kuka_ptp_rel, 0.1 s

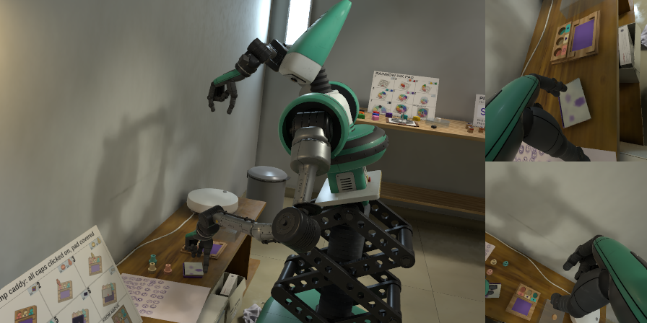R joints 142 18 -83 114 -92 97 -85, 427 57 553, 0 0 -100, 100 0 0, 24, tips 15 19 125, 15 74 125, 7 43 74, -10 40 66, -22 39 60. L joints 7 44 -24 112 46 -47 -28, 412 175 65, 2 7 -100, -58 81 4, 96, tips 15 12 123, 24 -105 124, 6 -106 125, -10 -40 66, -21 -39 59. Torso joints 99. Base. Camera -69 1556 831, 25 -93 -27, -95 -29 10

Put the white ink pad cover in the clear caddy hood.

R: GRIP(24.2)
L: PTP_REL {A1 3.57, A2 -1.68, A3 -2.23, A4 -3.27, A5 2.27, A6 -0.71, A7 -4.01}
